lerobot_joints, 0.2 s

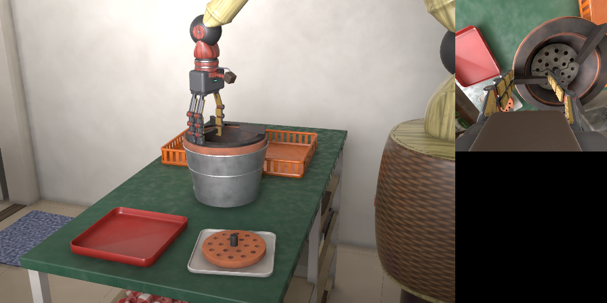R joints -6 29 24 84 0 42 14, 659 63 208, 1 0 -100, -14 -99 0, 82. Torso joints 293. Base. Camera -41 1164 611, 47 -82 -33, -87 -50 -2
{"j1.pos": -5.7, "j2.pos": 28.6, "j3.pos": 24.3, "j4.pos": 84.0, "j5.pos": -0.1, "j6.pos": 42.4, "j7.pos": 13.9, "grip.pos": 62, "t1.pos": 293.5, "forward.pos": 0.0, "left.pos": 0.0, "turn_left.pos": 0.0}

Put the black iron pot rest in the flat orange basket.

{"j1.pos": -5.6, "j2.pos": 28.7, "j3.pos": 24.2, "j4.pos": 83.9, "j5.pos": -0.2, "j6.pos": 42.6, "j7.pos": 13.9, "grip.pos": 32, "t1.pos": 293.5, "forward.pos": 0.3, "left.pos": 0.0, "turn_left.pos": 0.0}
